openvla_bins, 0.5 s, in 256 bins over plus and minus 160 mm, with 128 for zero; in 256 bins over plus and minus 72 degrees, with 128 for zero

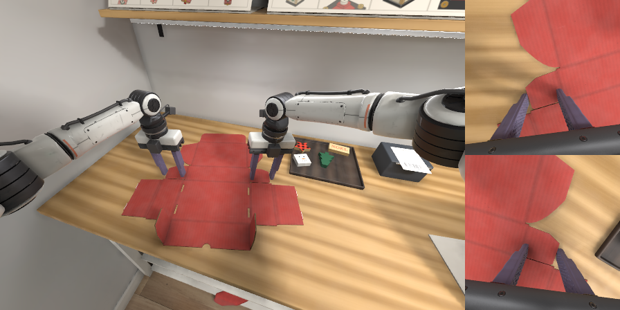R 102 70 638, -8 75 66, 99 0 11, 58. L -208 59 650, 7 75 66, 98 7 -19, 59. Base. Head 0 42. Camera 493, 0 -74 -67

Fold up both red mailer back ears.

127 128 126 151 130 131 115 128 127 126 150 128 123 115 128 128 128 128 128
